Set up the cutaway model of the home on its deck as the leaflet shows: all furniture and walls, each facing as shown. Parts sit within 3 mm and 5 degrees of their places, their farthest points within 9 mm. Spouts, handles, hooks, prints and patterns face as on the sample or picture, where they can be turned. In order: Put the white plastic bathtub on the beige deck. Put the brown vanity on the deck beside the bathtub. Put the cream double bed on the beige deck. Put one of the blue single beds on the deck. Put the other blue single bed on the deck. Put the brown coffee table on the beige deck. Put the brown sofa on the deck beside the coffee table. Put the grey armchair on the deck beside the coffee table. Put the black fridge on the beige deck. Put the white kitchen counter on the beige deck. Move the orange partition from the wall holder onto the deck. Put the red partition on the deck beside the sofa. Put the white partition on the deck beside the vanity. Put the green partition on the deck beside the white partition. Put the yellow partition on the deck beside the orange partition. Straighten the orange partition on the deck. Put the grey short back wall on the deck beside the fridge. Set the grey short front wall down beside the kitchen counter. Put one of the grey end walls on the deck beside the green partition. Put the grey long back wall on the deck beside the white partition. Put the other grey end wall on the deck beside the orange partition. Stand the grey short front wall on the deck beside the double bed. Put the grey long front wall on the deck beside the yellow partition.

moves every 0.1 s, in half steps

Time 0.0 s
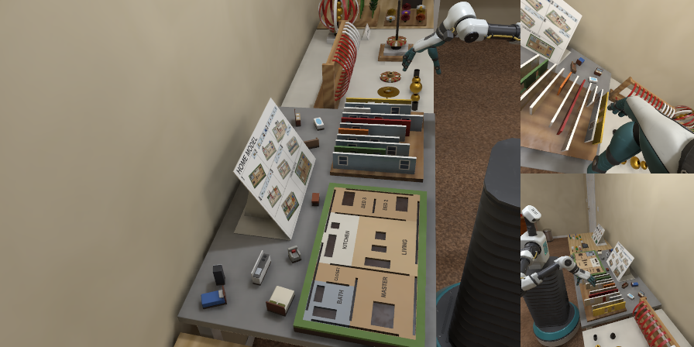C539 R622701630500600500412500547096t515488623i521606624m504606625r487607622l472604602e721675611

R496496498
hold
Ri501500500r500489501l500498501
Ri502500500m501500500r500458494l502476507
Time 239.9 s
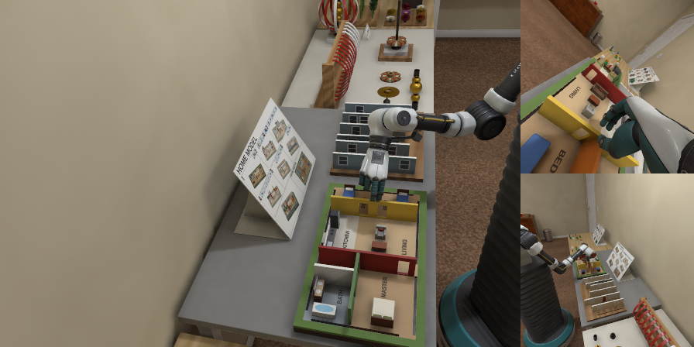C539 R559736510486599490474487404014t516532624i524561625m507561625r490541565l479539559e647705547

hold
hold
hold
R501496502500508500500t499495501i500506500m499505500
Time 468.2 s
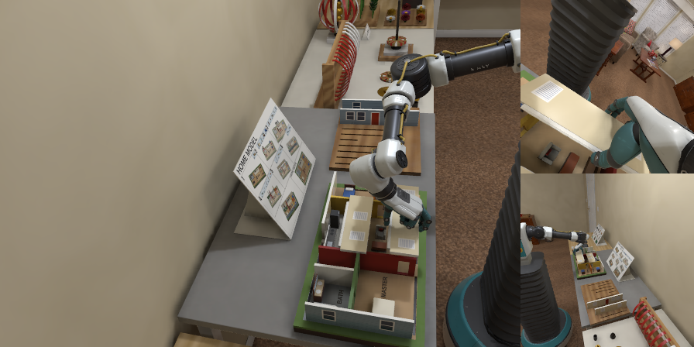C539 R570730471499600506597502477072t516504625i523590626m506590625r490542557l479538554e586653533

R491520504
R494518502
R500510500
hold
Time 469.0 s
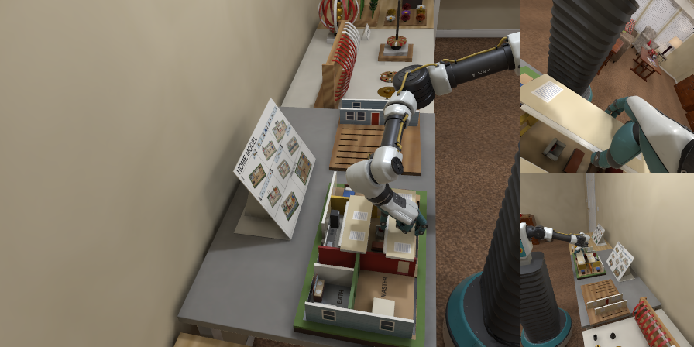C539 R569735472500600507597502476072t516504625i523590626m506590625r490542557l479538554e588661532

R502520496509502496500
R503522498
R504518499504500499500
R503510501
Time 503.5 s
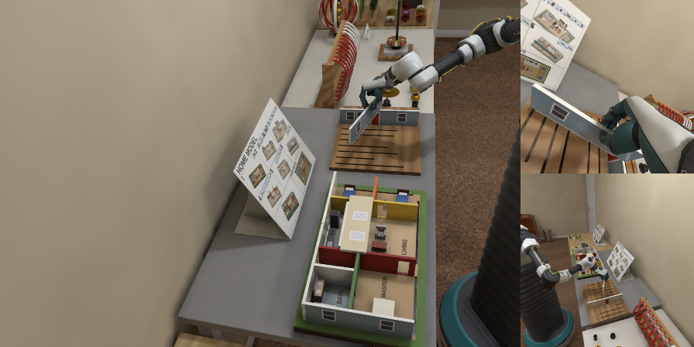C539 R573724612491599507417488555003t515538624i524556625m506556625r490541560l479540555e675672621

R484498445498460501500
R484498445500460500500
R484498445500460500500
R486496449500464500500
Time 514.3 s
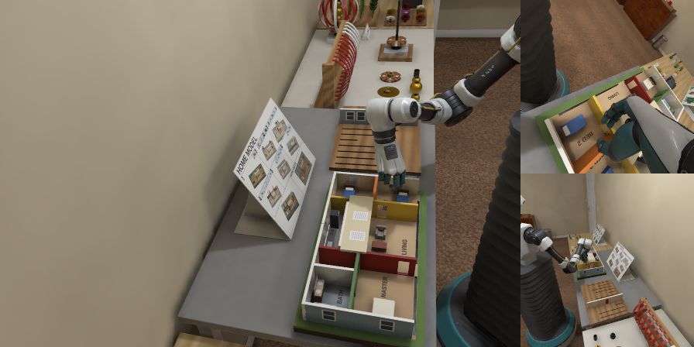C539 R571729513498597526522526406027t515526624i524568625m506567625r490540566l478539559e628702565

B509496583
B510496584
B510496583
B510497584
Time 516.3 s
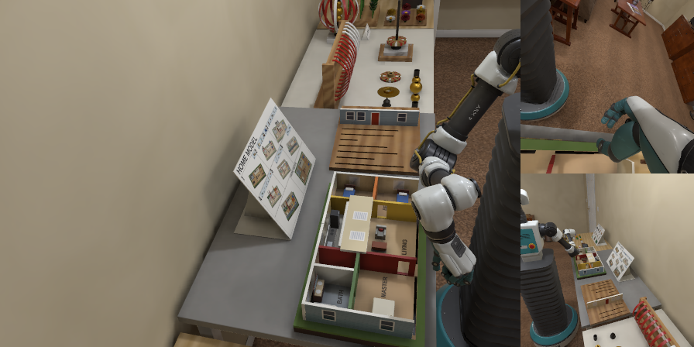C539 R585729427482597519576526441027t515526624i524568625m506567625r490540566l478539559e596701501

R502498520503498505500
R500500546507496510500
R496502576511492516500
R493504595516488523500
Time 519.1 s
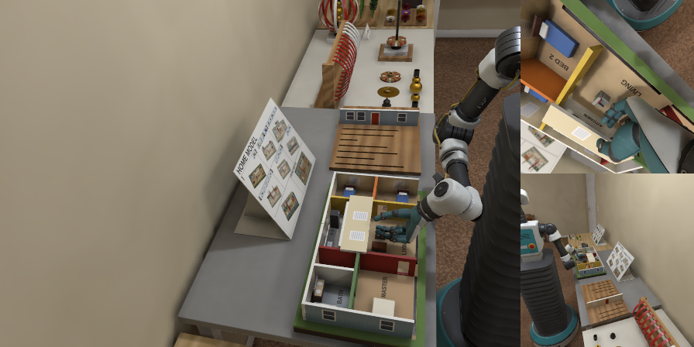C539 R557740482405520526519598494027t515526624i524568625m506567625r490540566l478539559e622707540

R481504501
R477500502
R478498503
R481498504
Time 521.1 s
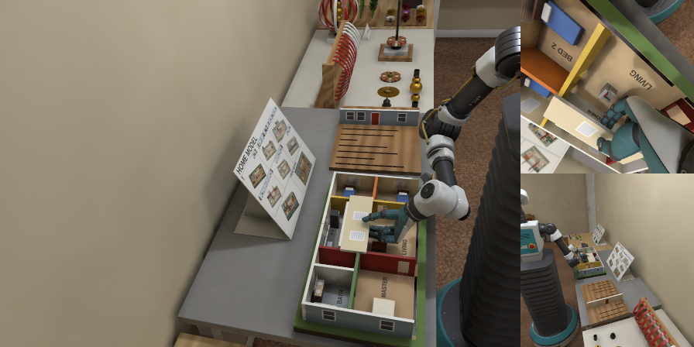C539 R549741484406521526520598494020t515529624i524564626m506564625r490540566l478539559e613704542

Rt500503500i500494500m500495500
Rt500503500i500494500m500495500
Rt500503500i500495500m500495500
Rt500503500
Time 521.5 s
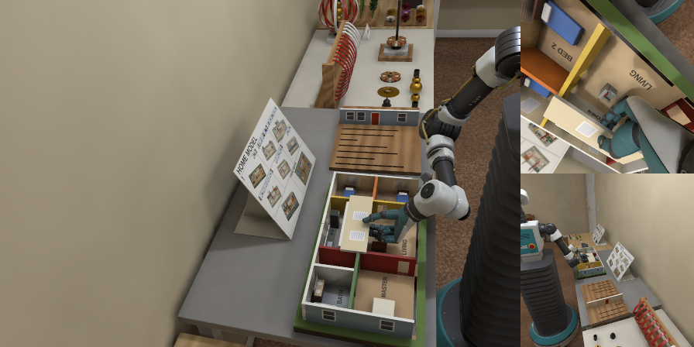C539 R549741484406521526520598494011t515532624i524557626m506558625r490540566l478539559e613704542

Rt500503501
Rt499504501
Rt500501500
Rt500506497i499495498m500496498r500500499
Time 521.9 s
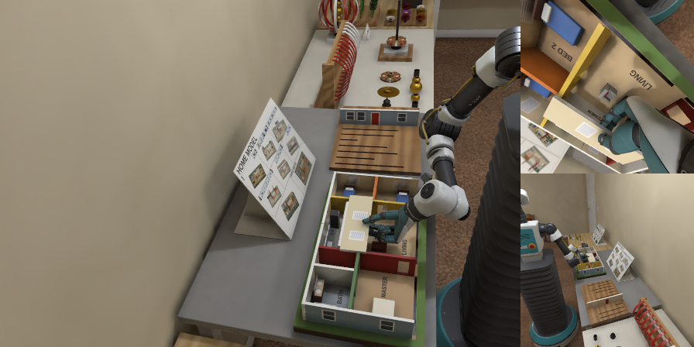C539 R549741484406521526520598494007t515535625i524556626m506557625r490540566l478539559e613704542

Rt501511495i499492497m499493497r500500497l501501498
Rt501510497i499493498m499494498
R502496496t503519494l501500498
Rt503523491m500496498
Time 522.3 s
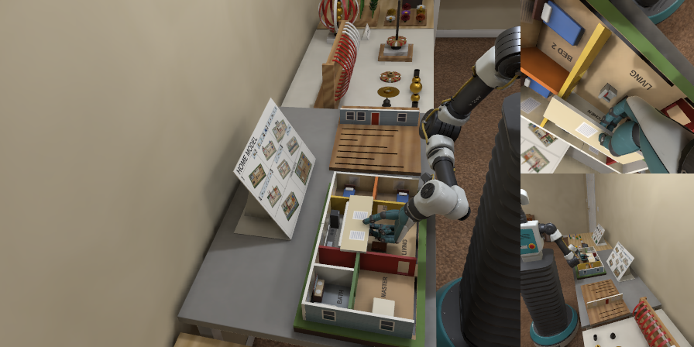C539 R549741484406521526520598494004t515536624i524555626m506555625r490540563l479539557e613704542

hold
Rt503520491i498492497m500493497
Rt502518492m500492496
hold
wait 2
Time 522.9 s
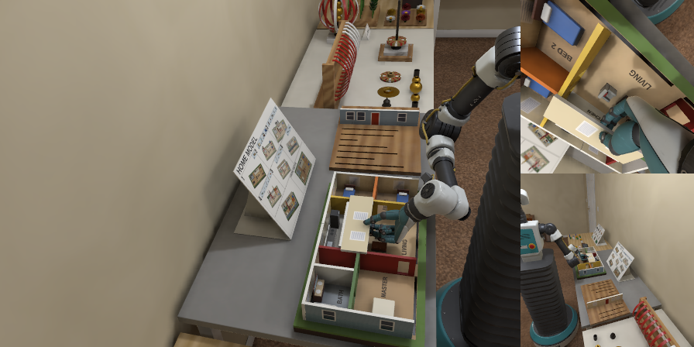C539 R549741483406521526520598494003t516539623i524557626m507557625r490540563l479539557e613704542

hold
hold
R502486499
R502474499
R501466497
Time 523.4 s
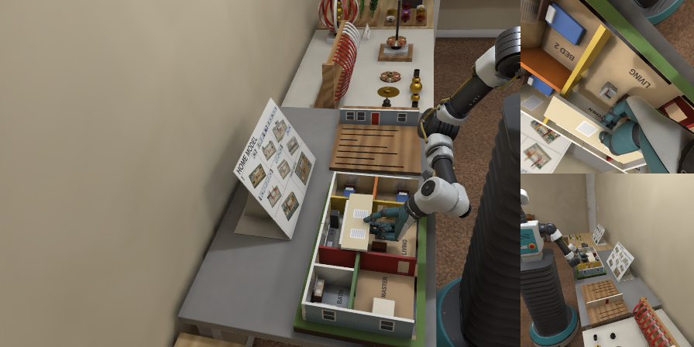C539 R549738483406521526520598494003t516539623i524557626m507557625r490540563l479539557e612703542

R502464496501500497500
R507456483498500490500
R514448468496500481500
R519452453492500471500
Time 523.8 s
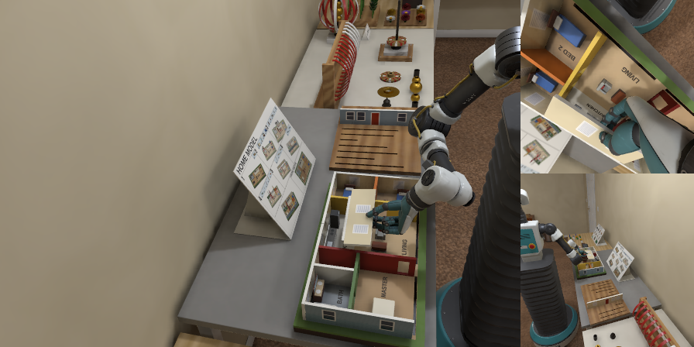C539 R551730480408530525529595492003t516539623i524557626m507557625r490540563l479539557e605700541

R521462446489502464500
R521470442489502459500
R522474444490500461500
R523476442490500461500
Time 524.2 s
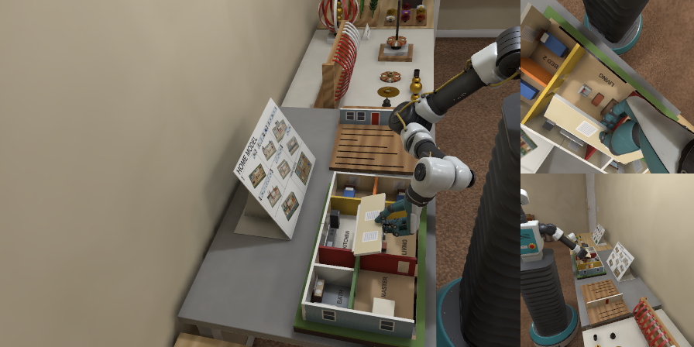C539 R556725469420556522554583485003t516539623i524557626m507557625r490540563l479539557e588691535

R525476444489502459500
R523476442489502459500
R522476444489502459500
R522478441489502459500
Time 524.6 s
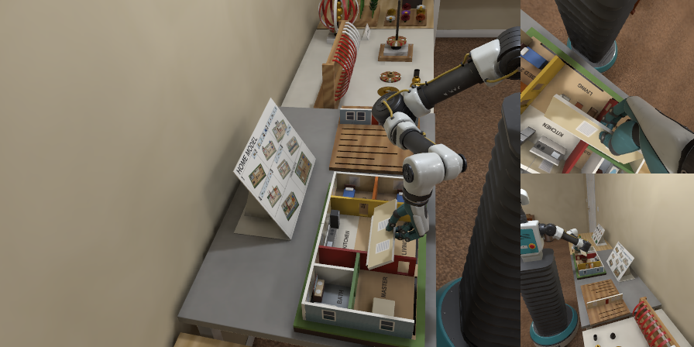C539 R560722458439577518574564479003t516539623i524557626m507557625r490540563l479539557e575679529

R522476444489500459500
R522478444488500458500
R519478443489502459500
R519478443489502459500
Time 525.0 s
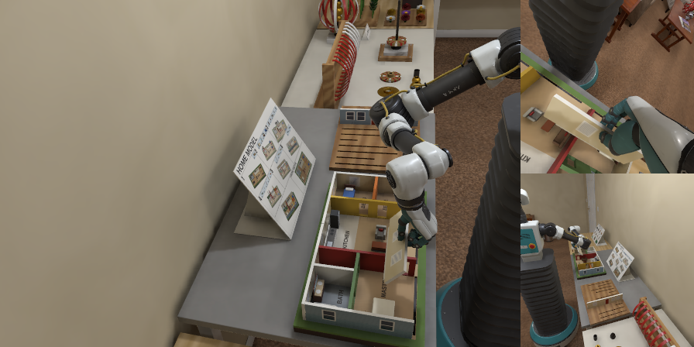C539 R565718446464592511589538474003t516539623i524557626m507557625r490540563l479539557e571676521

R520478445488500462500
R521478446488500462500
R521480446488500462500
R520486447490502461500
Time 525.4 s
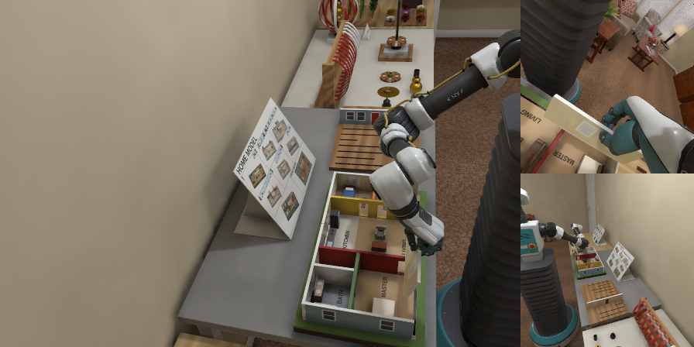C539 R570715435490599503596510472003t516539623i524557626m507557625r490540563l479539557e572679512

R517494451489502464500
R515510463491500472500
R512520475495500482500
R508516490497500492500
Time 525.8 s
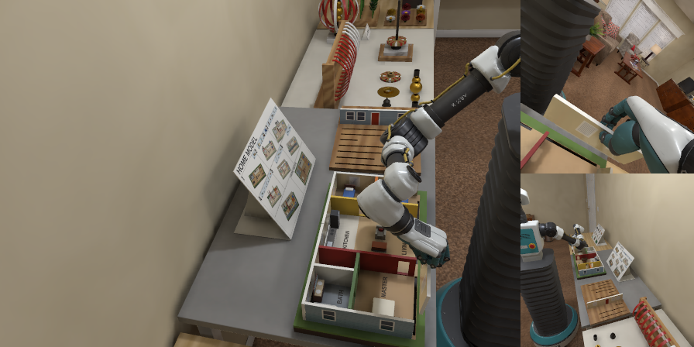C539 R573718427509600499595491472003t516539623i524557626m507557625r490540563l479539557e576683503

R503504498499500498500
hold
hold
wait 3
R502496503
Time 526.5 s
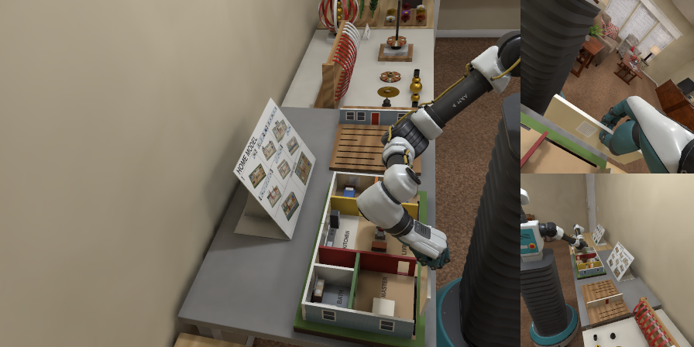C539 R573718427509600498596491472003t516539623i524557626m507557625r490540563l479539557e576684503

hold
hold
hold
R503478501
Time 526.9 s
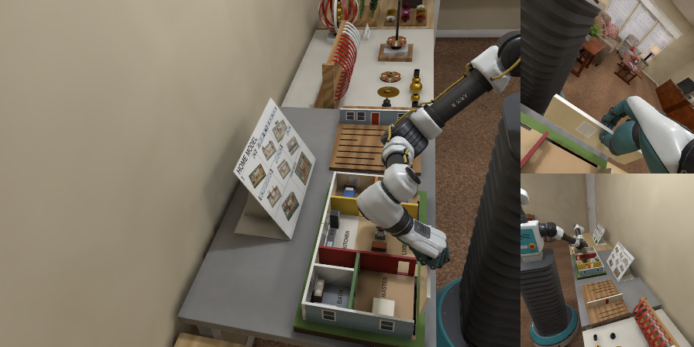C539 R573718428509600498596491472003t516539623i524557626m507557625r490540563l479539557e576684503

R503468501499500498500
R501500502497500492500
R499552503497500485500
R501586504497498482500
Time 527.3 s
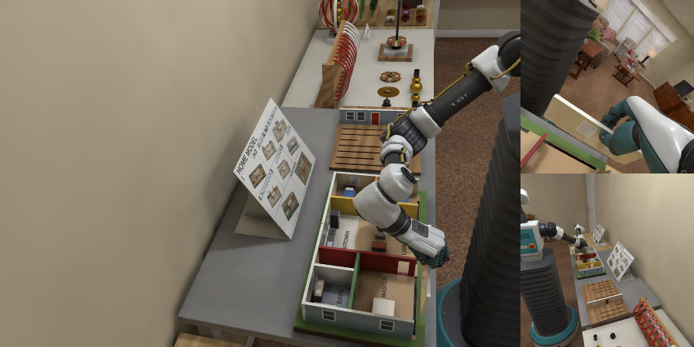C539 R573720428514599497595485472003t516539623i524557626m507557625r490540563l479539557e576684503

R499590503497498485500
R501576502498500490500
R503552501499500496500
R503526501
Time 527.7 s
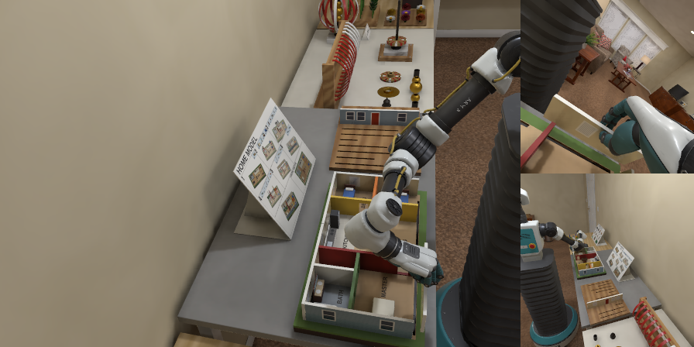C539 R573736428523597496593477473003t516539623i524557626m507557625r490540563l479539557e581689500

hold
hold
hold
hold
R493498507496500501500
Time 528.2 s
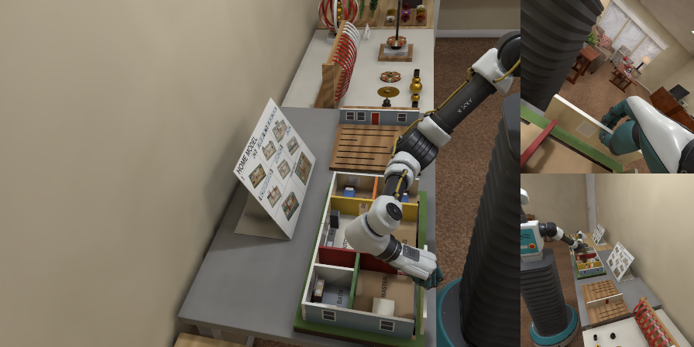C539 R573737428522597496594477473003t516539623i524557626m507557625r490540563l479539557e582690499

R484500511492500503500
R482504513492502503500
R487506509494502502500
R495508506496500501500
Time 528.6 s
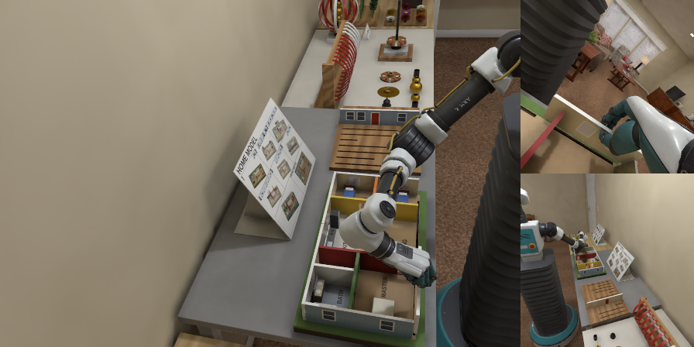C539 R570738430521597491594477473003t516539623i524557626m507557625r490540563l479539557e580688502

R499506503
R501506502
R501504502
R501506502
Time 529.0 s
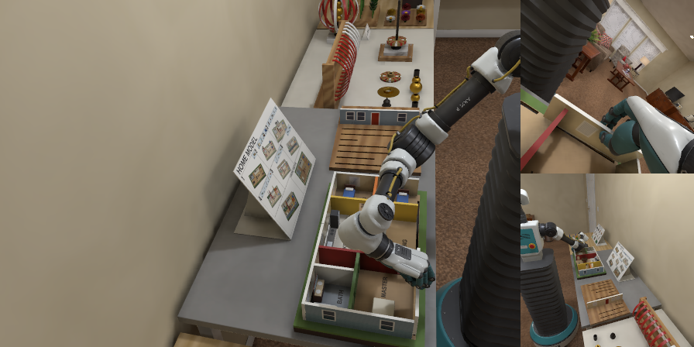C539 R569740430521597490594477474003t516539623i524557626m507557625r490540563l479539557e580689502

R501504502
R501502502
hold
hold
hold
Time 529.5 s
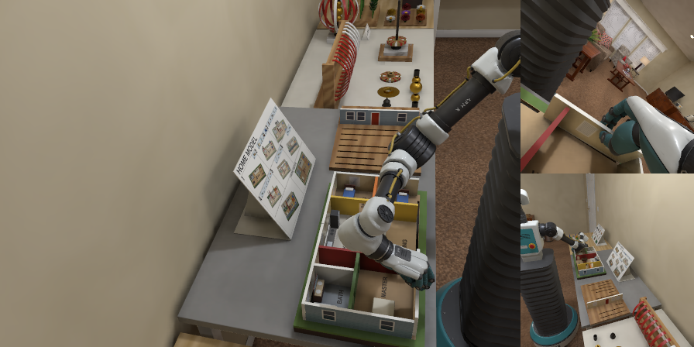C539 R569741430521597490594477474003t516540623i524557626m507557626r490540563l479539557e581689502

R501500502502500499500
R502502503504500499500
R501504502506500498500
R501504502506500498500
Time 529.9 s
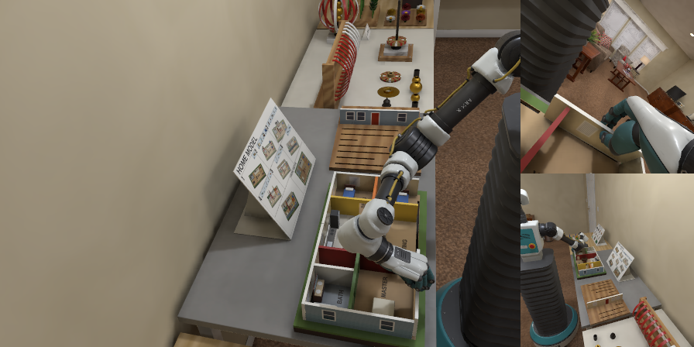C539 R569742430522597492593477473003t515540623i524557626m507558626r490540563l479539557e581689500

R503506501504500499500
R502506499504500499500
R502508499
R502508499
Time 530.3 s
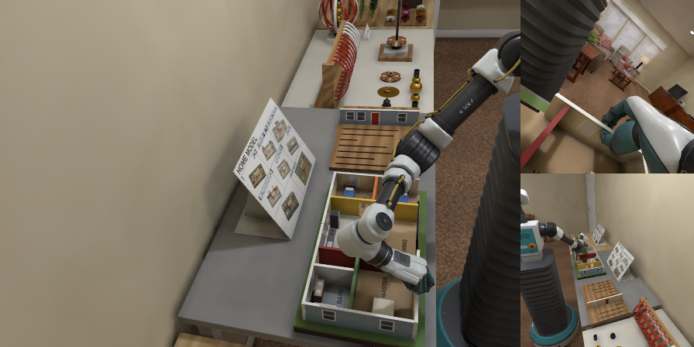C539 R569744429523597494593477473002t515540623i524557626m507558626r490540563l479539557e582690497

R502508499503500501500
R503506501
hold
hold
R503496501
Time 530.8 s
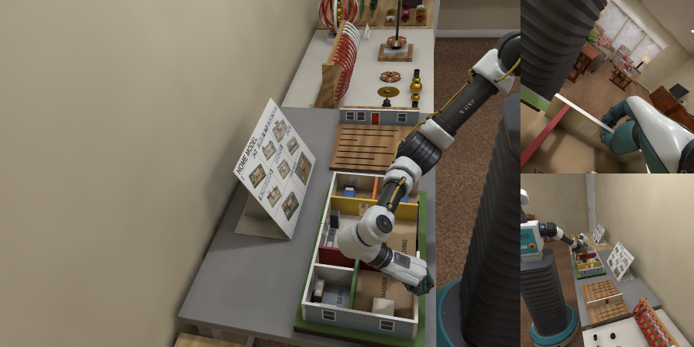C539 R569744429523597495593477473002t516540622i524558626m507558626r490540563l479539557e583690495

R503492501
R503490501
hold
hold
hold
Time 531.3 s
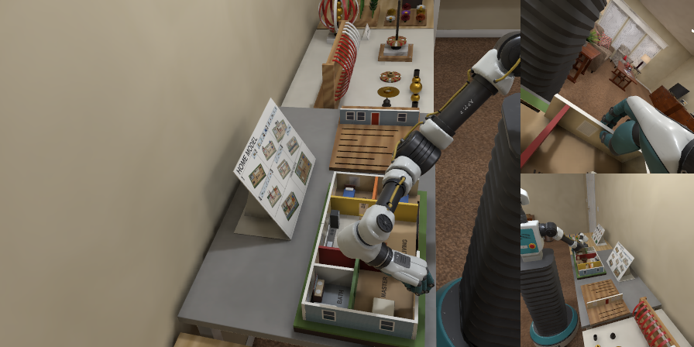C539 R569744429523597496593477472003t516540623i524558626m507558626r490540563l479539557e583690496

R503494501t501509497i499495498m500495498
Rt500501500i500501500m500499500
Rt500498500i500502500m500502500
R501494502t500497500i500504500m500504500
hold
Ri500503500
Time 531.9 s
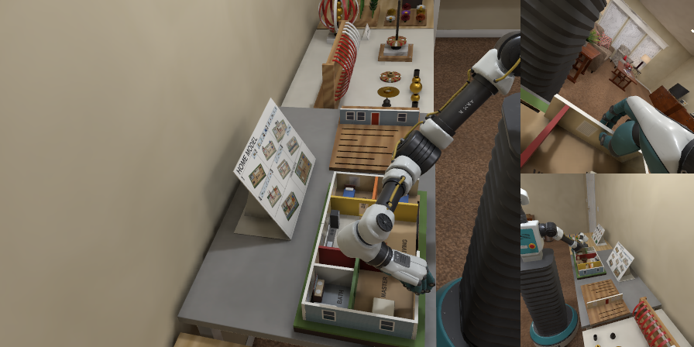C539 R569743429523597496593477472010t515537623i525561626m507562626r490540563l479539557e583690496

Rt500498500m499500499r500500501l500500502
R503494501t500497501i499500499r500500502
R503482501r500500502
R499466503t500498501l500500501
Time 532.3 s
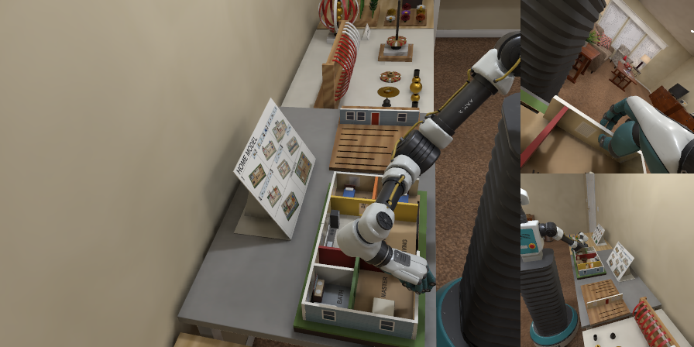C539 R569742429523597495593477472013t515534624i524562625m506562625r490540565l479539558e582690496

R484454511499508503500i500499500r500500501l500500501
R462448522501516504500t500499500
R438460533501526504500
R422476539502532506500
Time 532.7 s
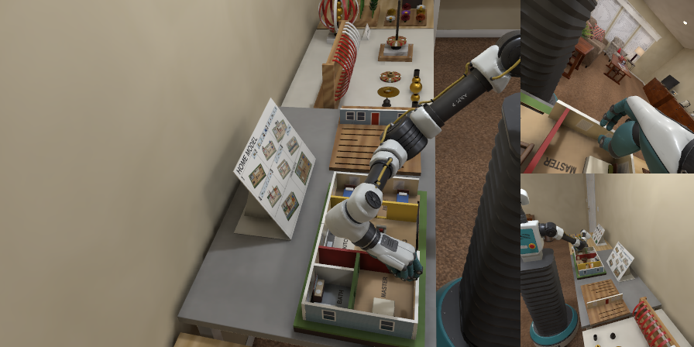C539 R559734434519598493590480460014t515533624i524561625m506562625r490540566l479539559e576683504

R415488542503536508500
R415492542501536509500
R419494541503534508500
R424494538503532508500
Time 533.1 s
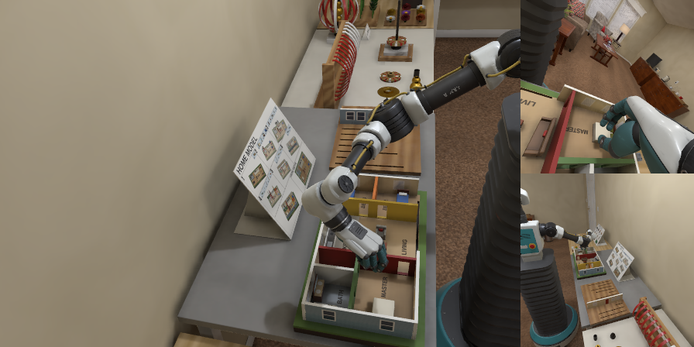C539 R541732442512599492578485439014t515532624i524561625m506562625r490540566l479539559e569674514

R442496528502524506500
R459496521502516503500
R481496511501510502500
R495496503
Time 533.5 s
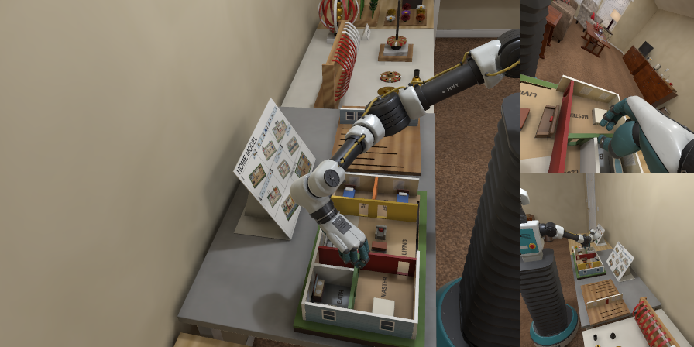C539 R533732446509599491571487431014t515532624i524561625m506562625r490540566l479539559e567670516

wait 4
R504496499
hold
hold
hold
B499500498
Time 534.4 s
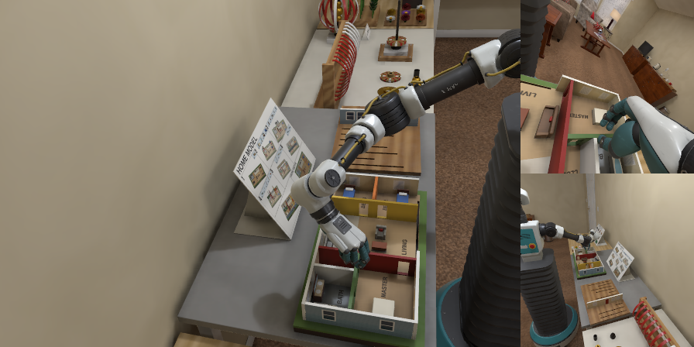C539 R533732446509599491571488431014t515532624i524561625m506562625r490540566l479539559e567670516

B497499492
R504496502 B494499482
B491498472
B488498463
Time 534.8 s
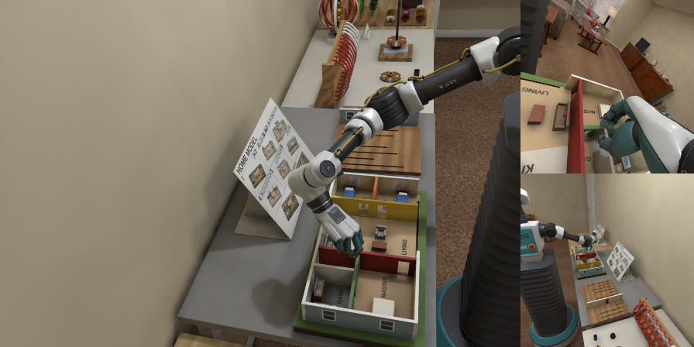C539 R531733457508599491567488426014t515532624i524561625m506562625r490540566l479539559e568670524

B486497454
B483497447
B480496439
B478496433
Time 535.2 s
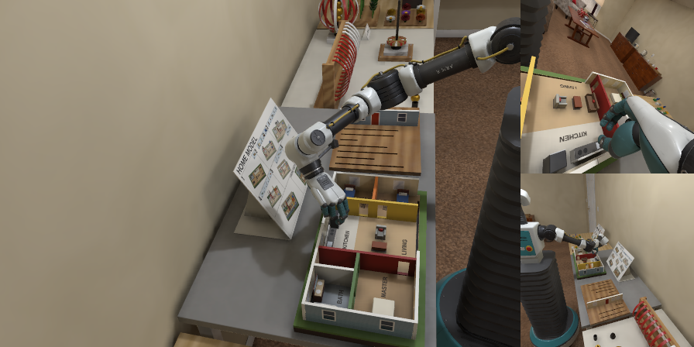C539 R527733491507599490554488417014t515532624i524561625m506562625r490540566l479539559e574670549

B477496427
B475496422
B474496420
B473496417
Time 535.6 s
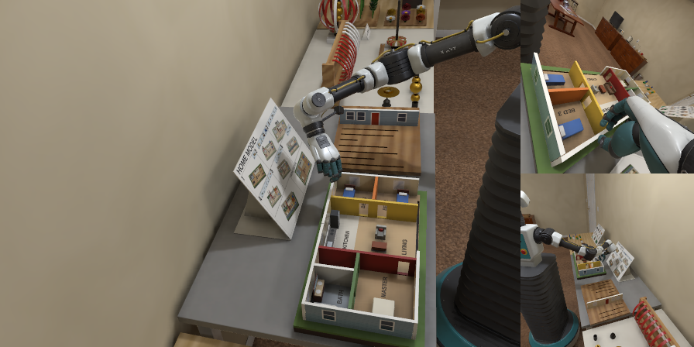C539 R530733538504599488533488407014t515532624i524561625m506562625r490540566l479539559e589670582

B473496415
B473496415
B473496418
B474496420
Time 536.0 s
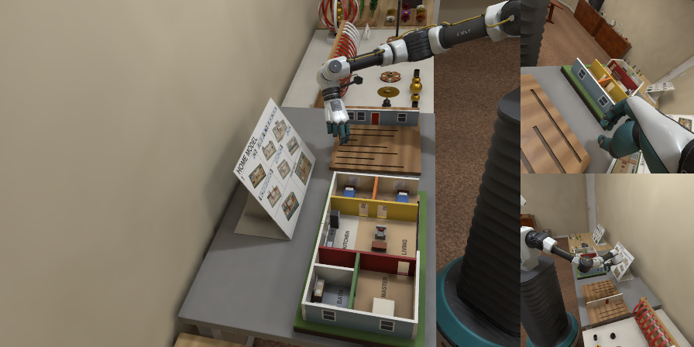C539 R547732586501599487510487401014t515532624i524561625m506562625r490540566l479539559e614670615

B475496423
B477496427
B479496434
B480496439
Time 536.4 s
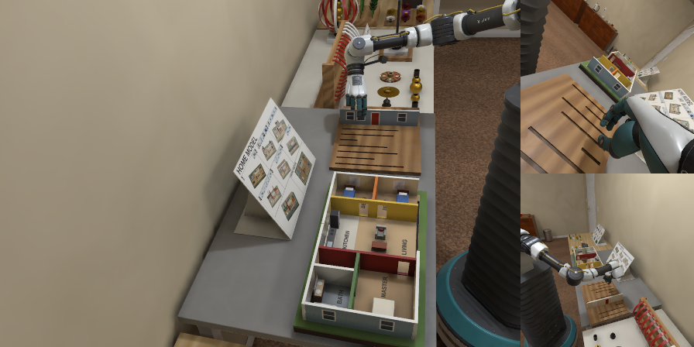C539 R569732622498599487489487401014t515532624i524561625m506562625r490540566l479539559e642670637

B483497447
B486498456
B489498464
B491498474
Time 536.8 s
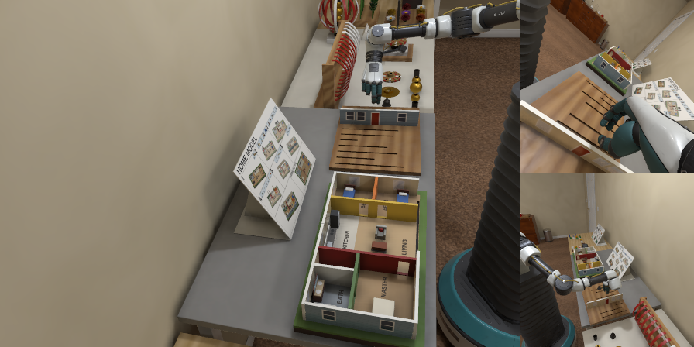C539 R586732641497599488477487404014t515532624i524561625m506562625r490540566l479539559e662670648

B494499482
hold
hold
hold
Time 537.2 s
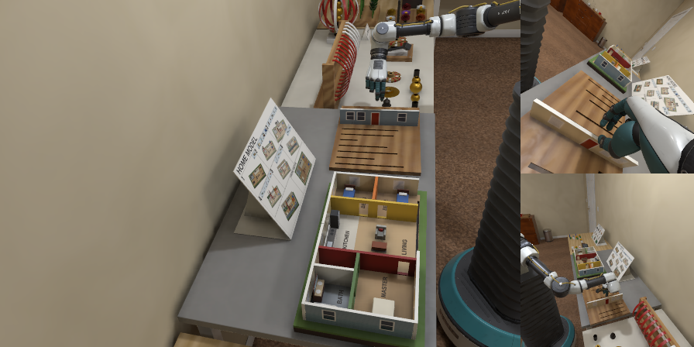C539 R589732644497599488475487404014t515532624i524561625m506562625r490540566l479539559e667670650

R497518492 B500500500
R496538488500498500500
R498554487
R499556491500498500500
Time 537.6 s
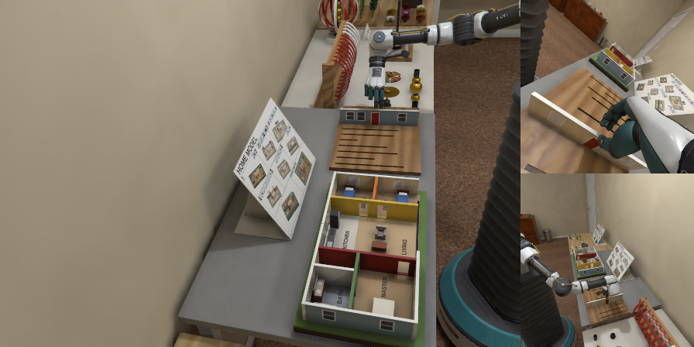C539 R588741643497599488476487404014t515532624i524561625m506562625r490540566l479539559e664675646

R501546494
R502528496
R503510498
R503500498
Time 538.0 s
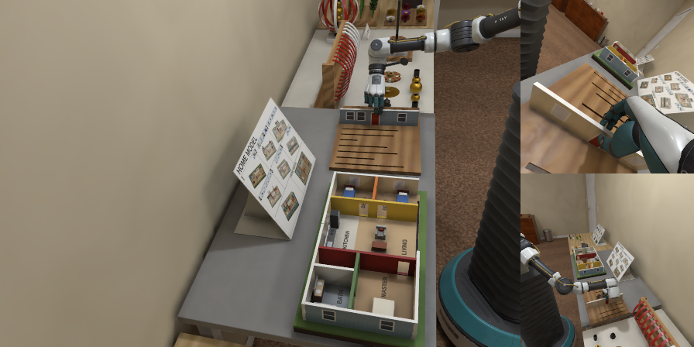C539 R588747642497599488476487404014t515532624i524561625m506562625r490540566l479539559e661679641

hold
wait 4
R504494499
hold
hold
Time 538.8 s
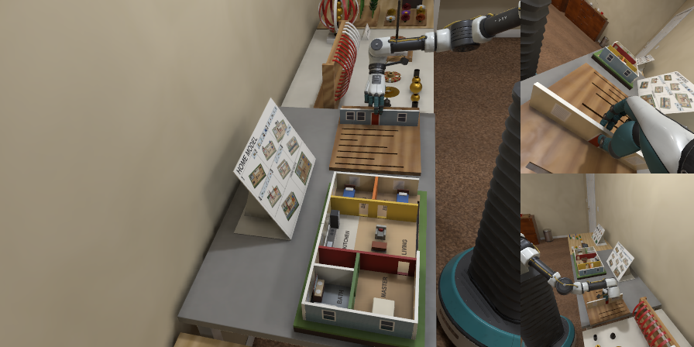C539 R588747643497599488476487404014t515532624i524561625m506562625r490540566l479539559e661679641

hold
Rt500504500i500495500m500495500
hold
Rm500495500
Ri500498499m500499499
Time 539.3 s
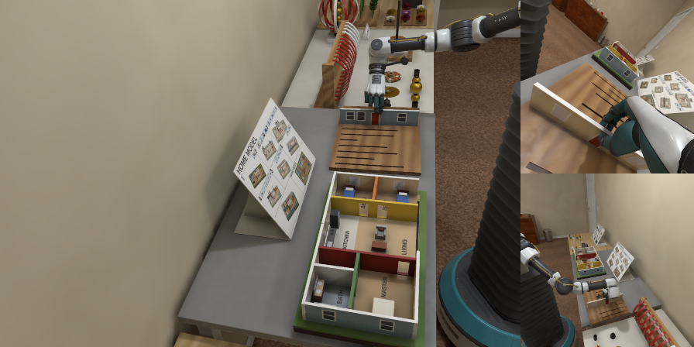C539 R588747643497599488476487404007t515535624i524557626m506557625r490540566l479539559e661679641

Rt501511496i499494497m499495497r500500498l500500499
Rt502520492i498490496m499492495r500500497l501500497
Rt503522491i498489496m499491496r500500497
Rt503523490i497488495m500490495r500500497l501501497
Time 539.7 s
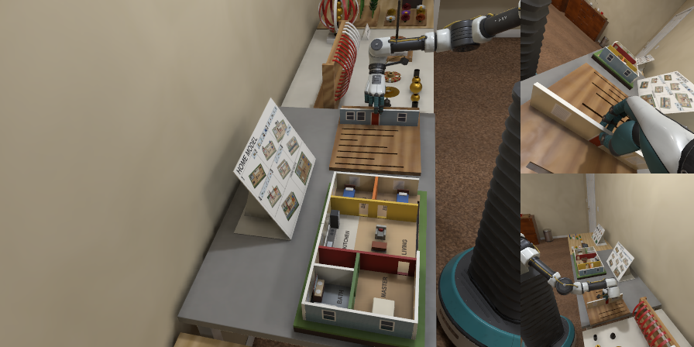C539 R588747643497599488476487404003t515538623i524555625m506556624r490540563l479539557e661679641

Rt503523490r500500497
Rt502519494l501500498
Rt503521492m499490495
hold
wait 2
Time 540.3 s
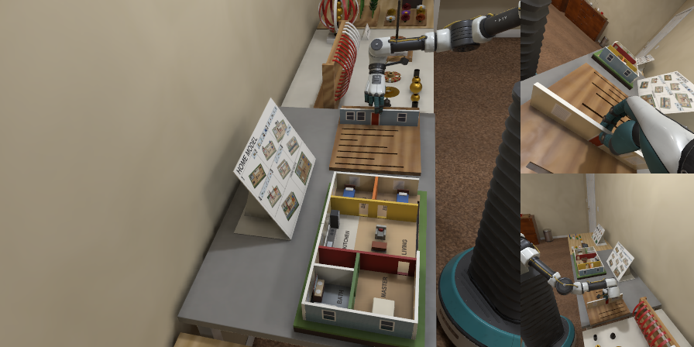C539 R588747643497599488476487404003t515538624i523555625m507556624r490540560l479539554e661679641

hold
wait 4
R502476496500498500500
R508454490500496500500
R523438470503486501500
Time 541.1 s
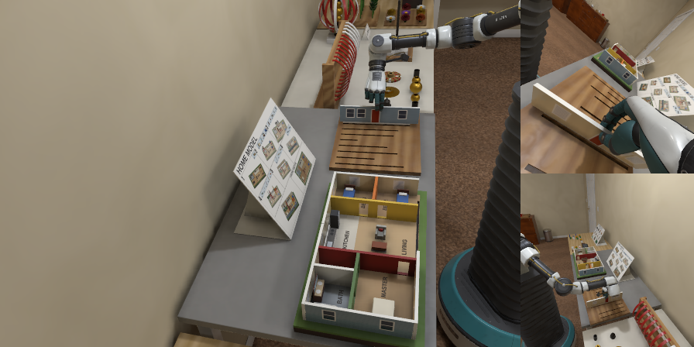C539 R589742642498599488478488403003t515538624i523555625m507556624r490540560l479539554e663677644

R542436444503474501500
R555440425500464500500
R561448419499460498500
R560456417500460500500
